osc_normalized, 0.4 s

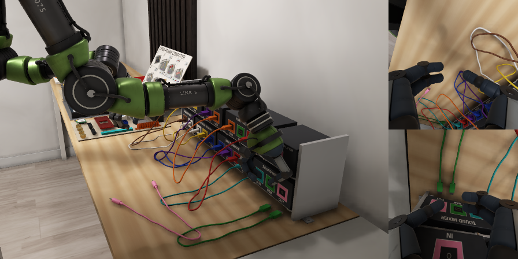R 600 -343 865, 7 3 -100, -37 93 1, 29, tips 0 -24 130, 12 23 131, -12 23 131. L 383 110 896, 2 -2 -100, 87 49 0, 32, tips 0 25 130, 12 -24 131, -12 -24 131. Base. Camera 113 -978 1305, 39 85 -36, 91 -42 0

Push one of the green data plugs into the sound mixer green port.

[0.003, 0.002, -0.043, -0.003, -0.009, 0.005, 0.54, 0.000, 0.000, 0.000, 0.000, 0.000, 0.000, 0.000, 0.000, 0.000, 0.000, 0.000, 0.000, 0.000, 0.000, 0.000, 0.49, 0.000, 0.000, 0.000, 0.000, 0.000, 0.000, 0.000, 0.000, 0.000, 0.000, 0.000, 0.000]
